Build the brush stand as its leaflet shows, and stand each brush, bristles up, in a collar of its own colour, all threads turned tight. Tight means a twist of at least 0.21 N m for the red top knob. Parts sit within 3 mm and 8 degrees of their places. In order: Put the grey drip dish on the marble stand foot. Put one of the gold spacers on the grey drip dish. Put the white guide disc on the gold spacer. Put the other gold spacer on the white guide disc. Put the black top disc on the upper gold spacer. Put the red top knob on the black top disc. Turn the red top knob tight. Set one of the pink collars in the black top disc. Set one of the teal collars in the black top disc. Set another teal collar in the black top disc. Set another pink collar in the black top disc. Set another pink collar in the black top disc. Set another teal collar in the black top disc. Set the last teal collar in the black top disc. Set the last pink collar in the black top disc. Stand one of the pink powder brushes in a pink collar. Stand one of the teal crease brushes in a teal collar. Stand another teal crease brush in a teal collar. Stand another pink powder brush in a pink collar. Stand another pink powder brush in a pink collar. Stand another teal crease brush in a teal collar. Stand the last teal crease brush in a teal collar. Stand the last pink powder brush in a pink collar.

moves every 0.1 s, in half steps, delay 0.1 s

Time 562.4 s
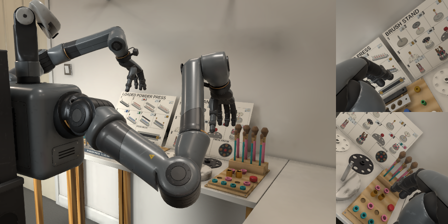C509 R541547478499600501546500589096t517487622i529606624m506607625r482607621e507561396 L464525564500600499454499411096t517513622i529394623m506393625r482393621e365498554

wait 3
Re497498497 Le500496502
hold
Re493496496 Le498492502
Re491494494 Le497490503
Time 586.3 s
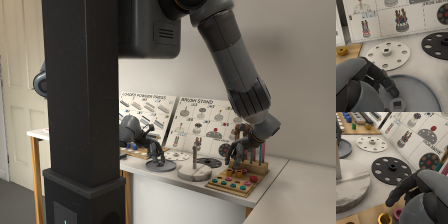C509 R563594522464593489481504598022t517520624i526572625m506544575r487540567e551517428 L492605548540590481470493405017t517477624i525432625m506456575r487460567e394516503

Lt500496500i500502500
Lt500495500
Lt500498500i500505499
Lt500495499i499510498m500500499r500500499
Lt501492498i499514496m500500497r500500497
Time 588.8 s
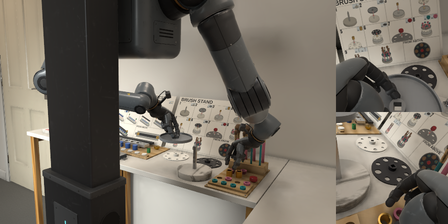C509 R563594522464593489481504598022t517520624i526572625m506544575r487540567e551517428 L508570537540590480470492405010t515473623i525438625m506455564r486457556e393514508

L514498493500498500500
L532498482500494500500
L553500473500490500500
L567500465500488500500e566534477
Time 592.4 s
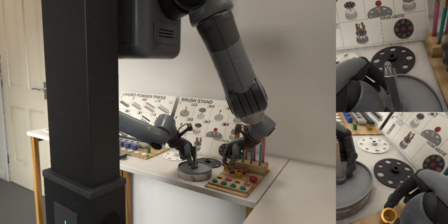C509 R559593524464593490482504598008t516529624i525564625m506544566r487541558e549518429 L527599526541590483476492403014t517476624i525436626m506455564r486457557e417524502

R435430517 L493490503t499509500i501489499m500501505r500501505
R435430517 L488476508i501489499m500500506r500502506
R437434515 L473468523t500502499i501496499m500500506r500501506
R444440513 L456472542500502502500t500498500m500500505r500501505
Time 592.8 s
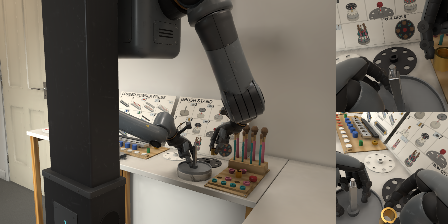C509 R546578528465593490482504598009t516529624i525564625m506545564r486542557e546520423 L526597527540590483476492403026t517483624i526427625m506456569r487459561e415524502

R459454510 L459488569502506502500t500497500i500502500m500501504e466484546
R472470508 L472502592503508505500e482484564
R486486507 L477508606503508505500t500498500e494484568
L477510606503508505500t500499500e496480567
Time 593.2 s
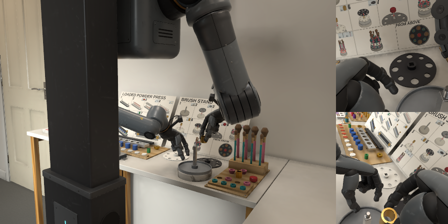C509 R536568529465593490482504598009t516529624i525564625m506545564r486542557e543521422 L518594541538591483473493404024t517482624i526427625m506456574r487460566e408521511

L476510603503508505500
L476508601503508505500
Rt504511497i499489497m500500499r500501500 L477508599505508505500
L478508591503508505500
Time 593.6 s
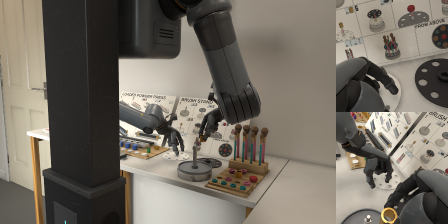C509 R536568530464593490482504598009t516529624i525564625m506545564r486542557e543521423 L514596562534592482468494406023t517481624i526427625m506456574r487460566e409516525

R500500500 L483506572503506505500
L488502548
L495500523502502502500
hold
